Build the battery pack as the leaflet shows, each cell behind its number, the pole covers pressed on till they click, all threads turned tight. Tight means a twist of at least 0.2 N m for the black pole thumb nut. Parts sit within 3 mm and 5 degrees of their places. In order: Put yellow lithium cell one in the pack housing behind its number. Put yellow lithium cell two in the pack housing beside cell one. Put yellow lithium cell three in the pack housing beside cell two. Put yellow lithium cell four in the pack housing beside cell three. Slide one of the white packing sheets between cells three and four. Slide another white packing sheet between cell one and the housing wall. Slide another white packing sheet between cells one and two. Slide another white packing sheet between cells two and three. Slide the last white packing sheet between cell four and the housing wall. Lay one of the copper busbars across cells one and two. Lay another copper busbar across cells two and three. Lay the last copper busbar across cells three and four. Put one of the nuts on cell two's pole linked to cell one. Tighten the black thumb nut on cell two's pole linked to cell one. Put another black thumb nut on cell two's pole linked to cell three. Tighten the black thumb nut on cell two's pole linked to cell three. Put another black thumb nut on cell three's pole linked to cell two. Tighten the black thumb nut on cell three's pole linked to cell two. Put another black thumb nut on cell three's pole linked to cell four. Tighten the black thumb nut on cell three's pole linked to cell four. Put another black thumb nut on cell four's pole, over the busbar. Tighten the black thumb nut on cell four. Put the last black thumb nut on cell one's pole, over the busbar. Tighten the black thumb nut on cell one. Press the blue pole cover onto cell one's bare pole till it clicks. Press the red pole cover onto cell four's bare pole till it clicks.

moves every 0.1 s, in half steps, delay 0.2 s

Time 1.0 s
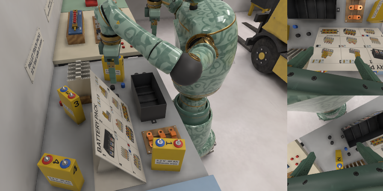C543 R512619490500600501502501400110e494570559 L473618404501600500501500400110e530585366

hold
B500499505
B500498517
B501497533
B501495548
R501500499 L501500499 B501493559
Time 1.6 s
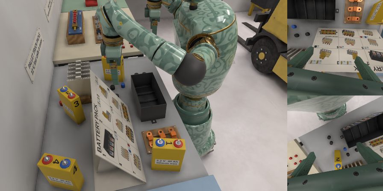C543 R513619488500600501505501400110e493570558 L476618401501600500504500400110e532585365

B501493566
B502493567
B502493565
B501493558
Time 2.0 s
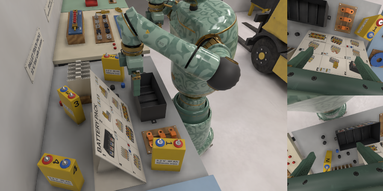C543 R514619478500600501523501403110e482570544 L494618386501600500522500403110e554585361

R501498502 B501495547
B500497533
B500498516
hold
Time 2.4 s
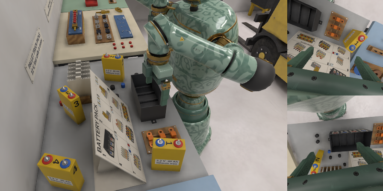C543 R517618469500600501539501408110e474570528 L512618375501600500538500407110e577585360

hold
hold
hold
hold
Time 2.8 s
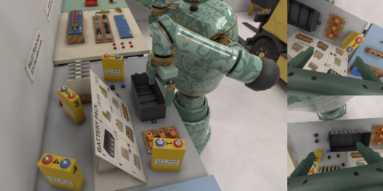C543 R517618469500600501540501408110e473570526 L513618375501600500539500408110e581585361

hold
hold
E488500
E462500
E432500
